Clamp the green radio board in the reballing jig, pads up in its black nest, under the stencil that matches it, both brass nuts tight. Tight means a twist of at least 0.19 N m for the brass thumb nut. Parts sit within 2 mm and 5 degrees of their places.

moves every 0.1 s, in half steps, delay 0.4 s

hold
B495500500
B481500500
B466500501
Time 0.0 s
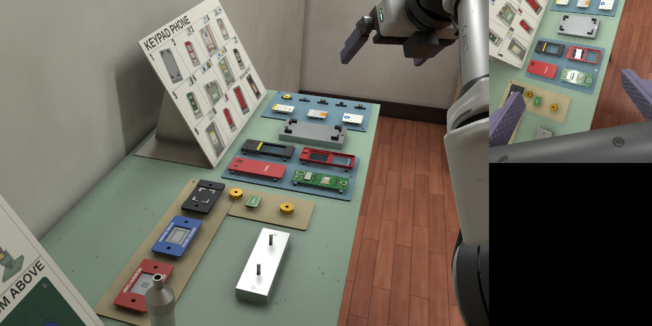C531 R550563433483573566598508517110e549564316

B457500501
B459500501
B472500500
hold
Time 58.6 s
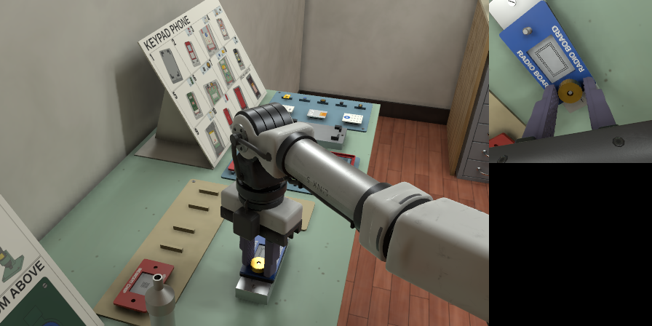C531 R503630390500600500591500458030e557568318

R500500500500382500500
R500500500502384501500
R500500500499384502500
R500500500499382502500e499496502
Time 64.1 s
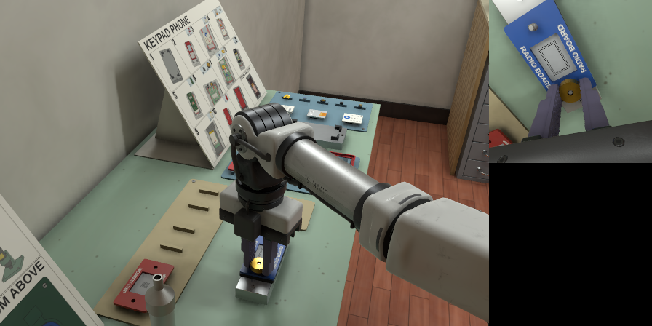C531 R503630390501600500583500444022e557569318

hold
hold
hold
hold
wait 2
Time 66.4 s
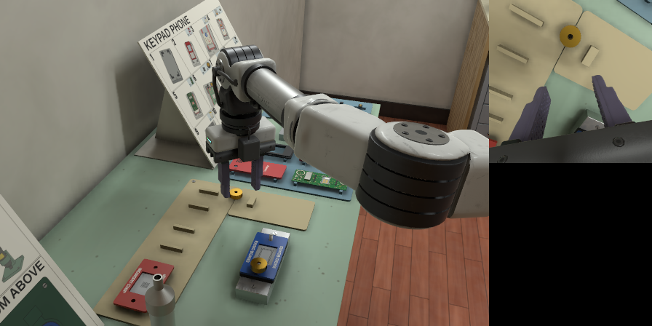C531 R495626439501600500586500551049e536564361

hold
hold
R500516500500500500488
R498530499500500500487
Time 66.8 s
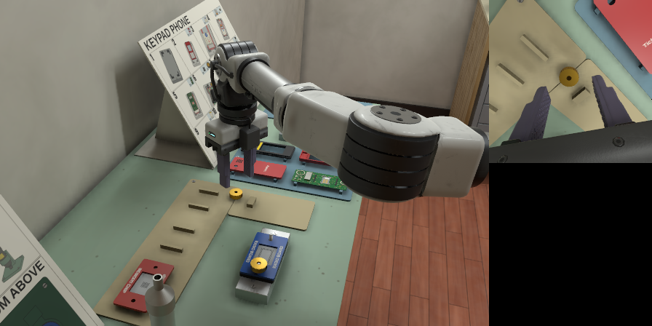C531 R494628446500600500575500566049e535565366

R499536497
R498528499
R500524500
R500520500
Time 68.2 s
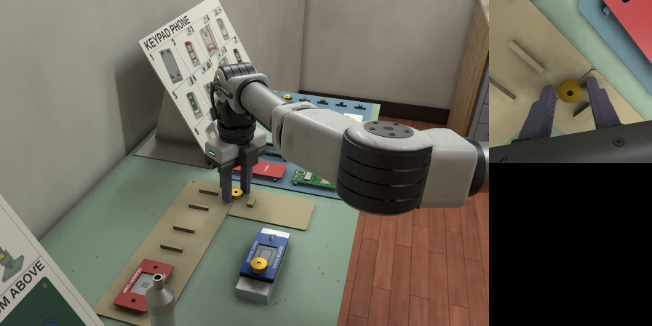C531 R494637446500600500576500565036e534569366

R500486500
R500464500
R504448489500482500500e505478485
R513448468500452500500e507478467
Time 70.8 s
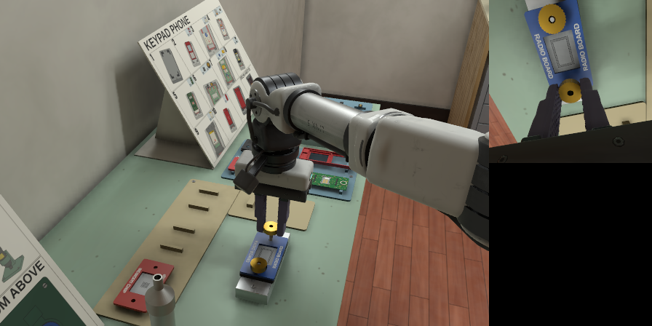C531 R509627407500600500405500531023e552552329

R500510500
R500508500
R500504500
hold
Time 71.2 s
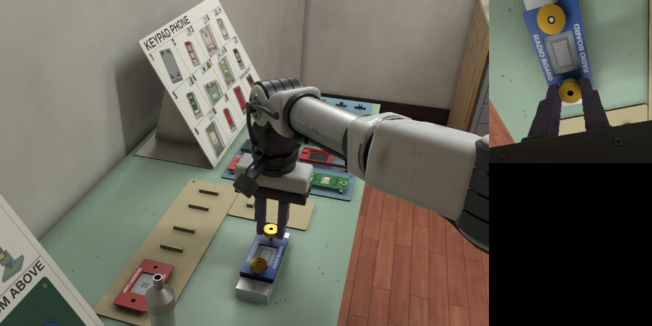C531 R509628407500600500405500531023e552553329

hold
hold
R500502500500546500500
R500502500500590500500e498524493
R500502500500612500500
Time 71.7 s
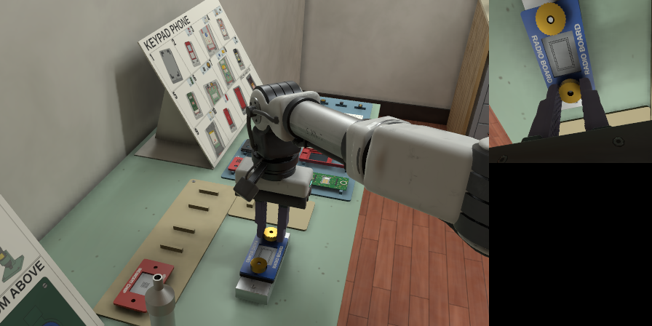C531 R509630407500600500405500531022e552553329

R500502500500614500500
R500502500500616500500
R501502498500614500500
R501502498498614499500
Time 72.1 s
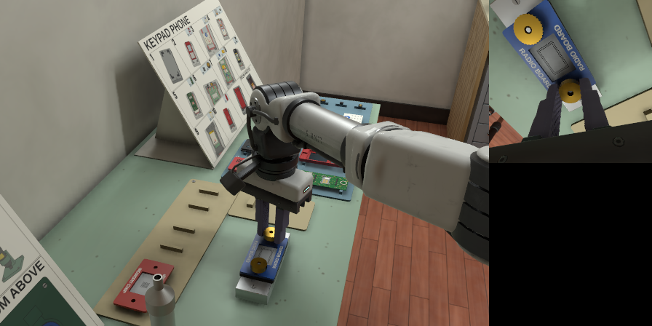C531 R509630407500600500432500573022e551557329

R501502498498614499500
R501502498498614499500
R501502498498614499500
R501502498498614499500
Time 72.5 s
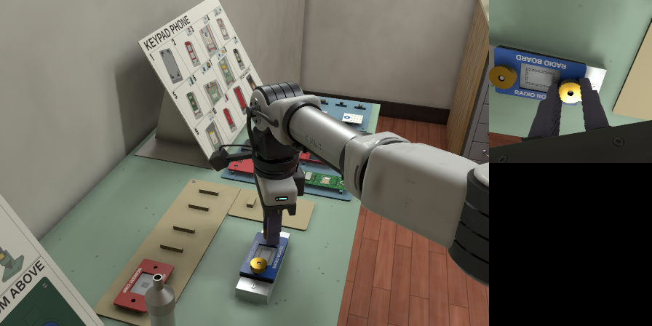C531 R509630407500600500507500600022e551560328

R501502498498616499500e499518496
R501502498498616499500
R501502498498614499500
R501502498498614499500
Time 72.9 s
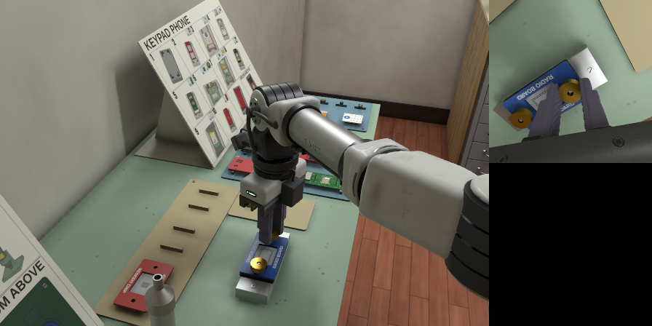C531 R509630407500600501583499556022e551562327

R499502497498614499500
R499502497497614501500
R499502497499614502500
R499502497498614499500
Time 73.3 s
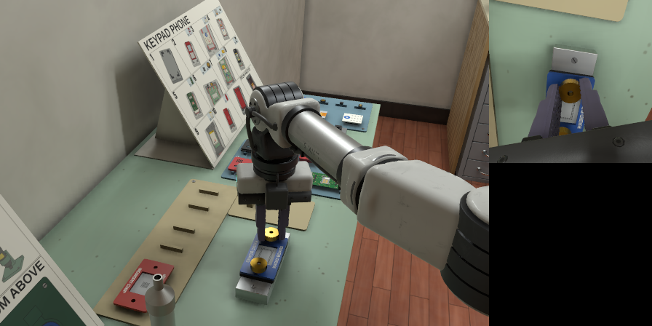C531 R509630407501600501599500487022e551565327

R499502497498614499500
R499502497500614500500e501514496
R499502497500614500500
R499502497497614501500
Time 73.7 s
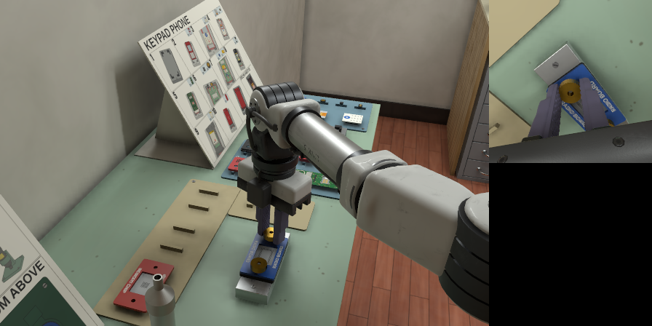C531 R509630407500600500559500419022e550567327

R498502499497614501500
R498502499498614499500
R498502499498608499510
R498502499500570500508
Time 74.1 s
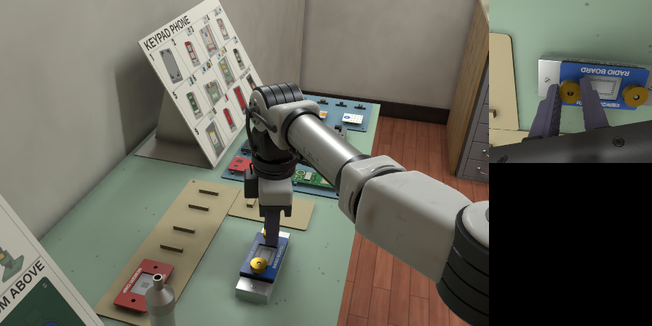C531 R509630407500600500481501402022e550569327

hold
hold
R500500500497492501500
R500498500499454502500
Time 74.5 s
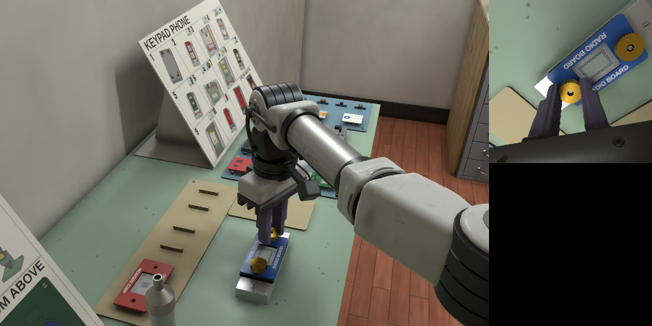C531 R509630407501600501423501437025e550570327

R500498500500412500500
R500500500500388500500e501500498
R500500500500384500500
R500500500500382500500
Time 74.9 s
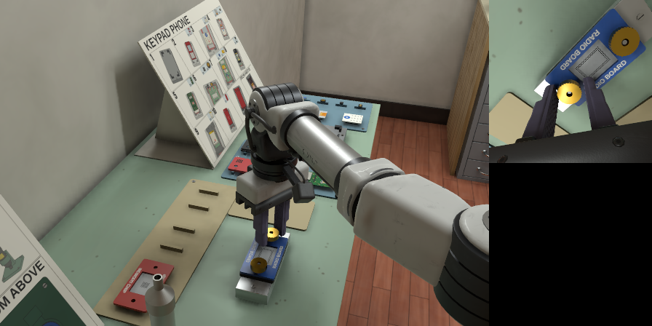C531 R508630407500600500436500423030e550570327

R500500500500382500500
R500500500502382501500
R502500501502384501500
R501500498500384500500
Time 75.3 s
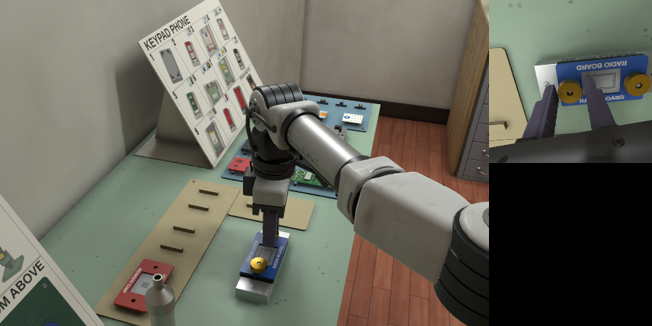C531 R508630407500600500503500400030e550569327

R500500500500382500500
R500500500500382500500
R500498500500384500500
R500498500500384500500e499496502
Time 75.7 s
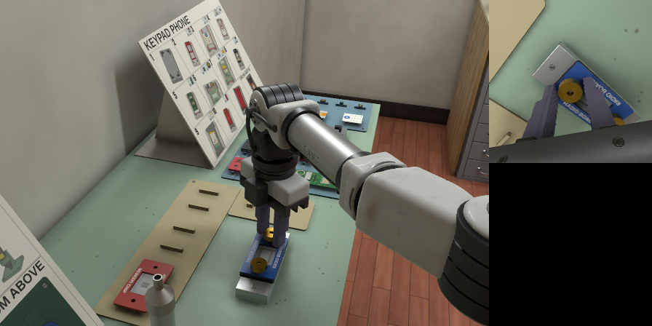C531 R509630407500600500576500435030e550567327

R500500500502382501500
R502502501501382503500
R501500498500384500500
R500498500500384500500
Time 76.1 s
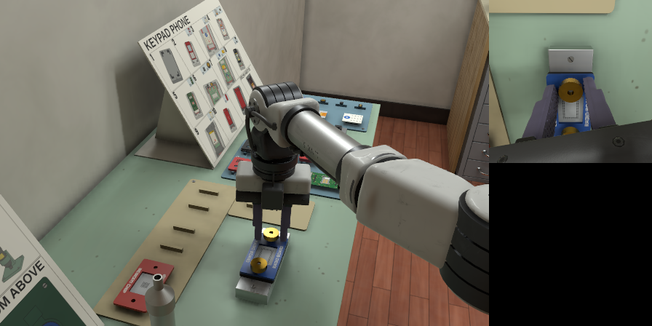C531 R509630407501600500599499513030e550564327

R500498500500382500500
R500500500500382500500
R500500500500384500500
R500500500500384500500
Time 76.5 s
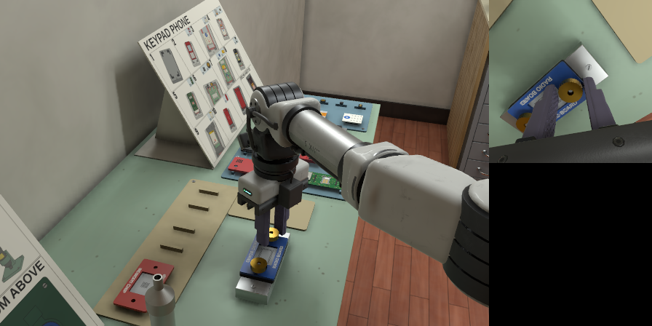C531 R509630407501600500557500582030e551562327

R500500500499384502500
R500500500501382503500e502490501
R500500500502382501500
R500500500500382500500
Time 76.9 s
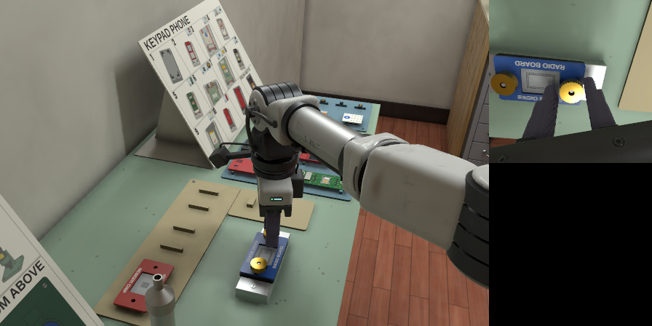C531 R509630407501600500467500594030e551559328

R500500500500390500500
R502498501500430500500
R500500500500472500500
R500500500
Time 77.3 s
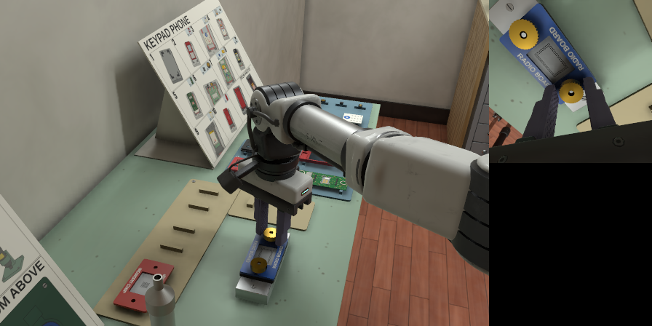C531 R509630407500600500412500548030e551556329

R500500500500500500484
hold
hold
hold
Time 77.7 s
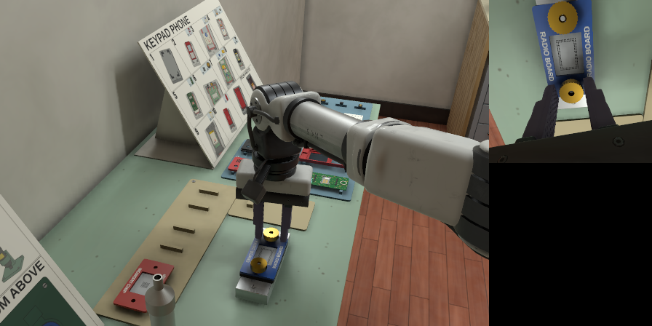C531 R509630407500600500402500518030e552554329

hold
hold
hold
hold
R500500500500548500500
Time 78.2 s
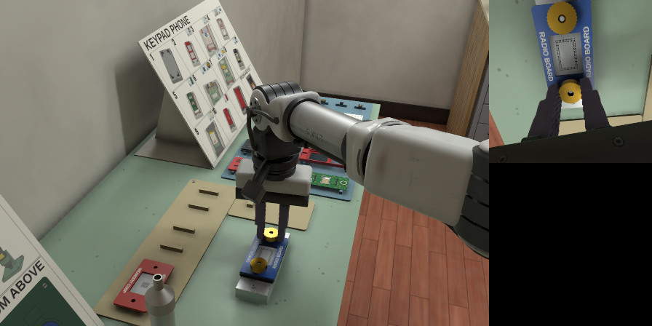C531 R509630407500600500402500518022e552554329

R500500500500594500500
R500500500500616500500
R502500501498616499500
R503500499498616499500
R503500499498616499500
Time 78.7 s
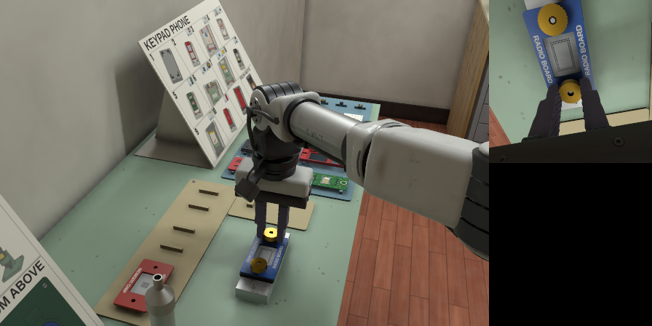C531 R509630407500600500412500548022e551555329

R503500499499618497500e497524497
R503500499499618497500
R503500499498618499500
R503500499498616499500
